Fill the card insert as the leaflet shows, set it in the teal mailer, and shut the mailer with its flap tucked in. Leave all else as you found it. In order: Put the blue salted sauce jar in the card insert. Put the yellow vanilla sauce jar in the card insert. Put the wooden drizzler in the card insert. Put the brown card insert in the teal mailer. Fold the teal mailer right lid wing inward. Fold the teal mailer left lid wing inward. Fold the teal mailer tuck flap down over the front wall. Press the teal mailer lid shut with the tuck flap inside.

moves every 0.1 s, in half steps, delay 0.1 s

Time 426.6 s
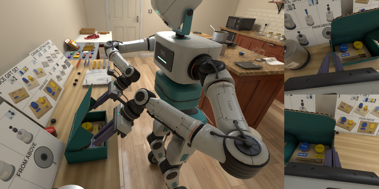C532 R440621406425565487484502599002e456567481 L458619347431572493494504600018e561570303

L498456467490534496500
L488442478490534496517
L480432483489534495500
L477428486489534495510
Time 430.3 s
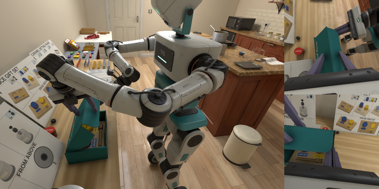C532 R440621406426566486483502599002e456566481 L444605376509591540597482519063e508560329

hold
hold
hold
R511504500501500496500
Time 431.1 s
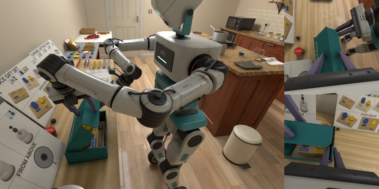C532 R446621409433573485479501598016e455562485 L444605376509591540597482519063e508561329

R498474559508476480500 L494500497497500509500e514494486
R491458564508474483540 L494504497496500516482
R481442563507476484540 L499510499496500521500
R474430558505478486540 L503512500496500524491
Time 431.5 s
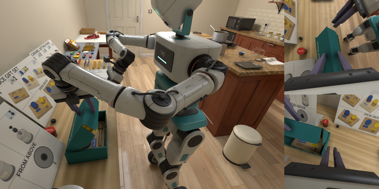C532 R444611423447582478461499592016e456554509 L444605376499592538598493519047e512561325

R471424556505482489540 L506516500496500524500
R474432547504486490540 L506516500495500526492
R479448536504488493540 L506516500495498526500
R486466523504492496540 L506516500496500524500
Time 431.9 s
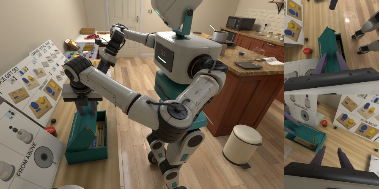C532 R439597434456586474450500586056e462548525 L445608376481592534597513519037e521564317

R493486510501498499540 L504516499495500523500
R497498503500500500540 L504518499495500523500
R497502500500500500540 L504520499496500524500
R499502499500500500536 L507522498496500524500
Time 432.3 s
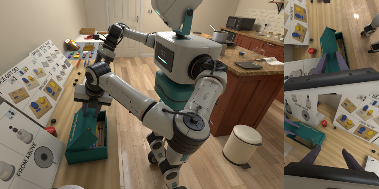C532 R438595435457586474448500586110e462547527 L447610377464588532593531518037e530567312

L508524500495500523500
L511528500495500523500
L511530500496500524500
L511530500496500524500
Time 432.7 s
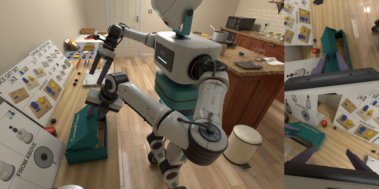C532 R438595435457586474448500586128e462547527 L449614377450582529587547516037e537569309

L510530498495498523500
L508530500495498523500
L507530498495500523500
L507526498496500518500
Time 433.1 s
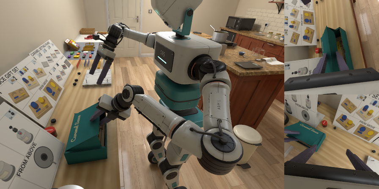C532 R438595435457586474448500586128e462547527 L452621378434571526575565514037e548575306

L504522499497500514500
L503516500499500510496
L501508499499500504509
hold
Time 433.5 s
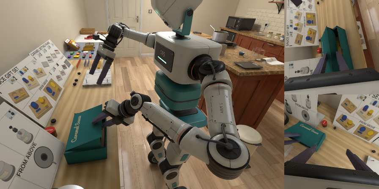C532 R438595435457586474448500586128e462547527 L453624378428565525569571513037e552578306

hold
hold
hold
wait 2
R497500500
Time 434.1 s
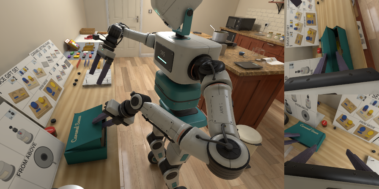C532 R438595435457586474449500586128e462547527 L453624378428565525569571513038e552578306

hold
hold
hold
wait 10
L500502497500496494503
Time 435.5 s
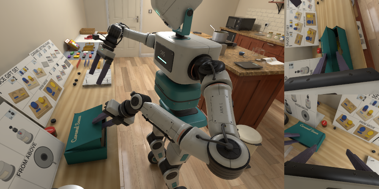C532 R437595435457586474449500586128e462547527 L453624378429565525569571513038e552578306

L500502497503496489510
L501500499503498483500
L503502497504498479518
L504502501504500476500
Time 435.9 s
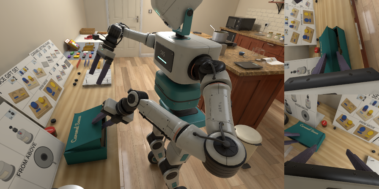C532 R437595435457586474449500586128e462547527 L453624377437573525577561516057e548576306

L506500503504500476507
L509502506505500477500
L513508504505500477500
L520524505504500482500
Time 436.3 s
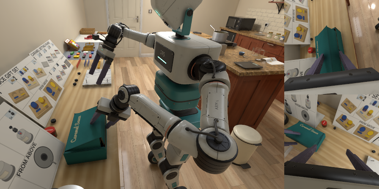C532 R437595435457586474449500586128e462547527 L455625378451583528587546518064e543574307

L524540507503500489500
L518546504
L510542501
L504526501
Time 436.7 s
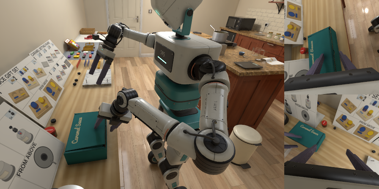C532 R437595435457586474448500586128e462547527 L459632379455584529589542519064e543576307

hold
hold
L504472501
L510442498501498499515
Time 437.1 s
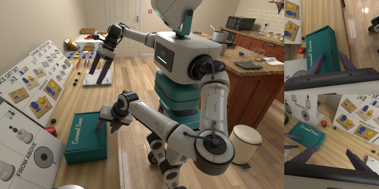C532 R437595435457586474449500586128e462547527 L459632379455585529589541519064e544576307

R501500501 L512426479504488499500
L515424456508478497535
L515430442510470496500e546462481
L513438435510466496522e549464484
